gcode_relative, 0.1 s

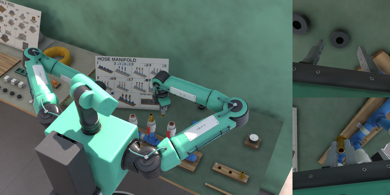R 447 -108 193, 0 0 -100, -67 -75 0, 14. L 373 227 51, 0 1 -100, 50 -87 -1, 72. Base. Camera -547 -645 1443, 59 37 -71, 49 -87 -5

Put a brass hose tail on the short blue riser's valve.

T1 G91 G1 X-12.2 Y19.2 Z6.5 A0.0 B0.0 C0.0 S0.0
